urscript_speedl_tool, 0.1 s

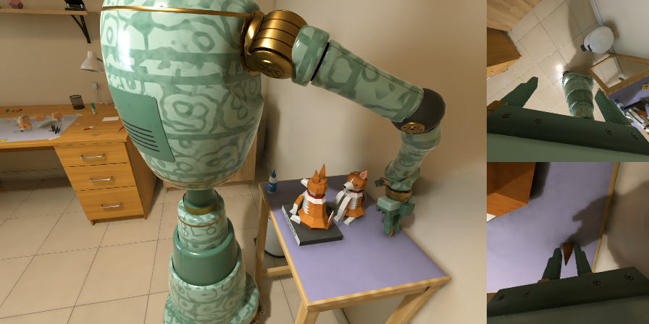R 512 584 531, 8 97 -23, 94 0 34, 24. L -73 241 1144, 0 100 0, 81 0 -58, 110. Base. Camera 606, 1 53 85, 100 -3 0

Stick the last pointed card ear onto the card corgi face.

speedl(in_tool([0.000, 0.003, -0.004, 0.00, 0.00, 0.00]), a=5) # right
rq_move(212) # right
speedl(in_tool([0.000, 0.000, 0.000, 0.00, 0.00, 0.00]), a=5) # left
rq_move(0) # left
set_base([0.000, 0.000, 0.00])
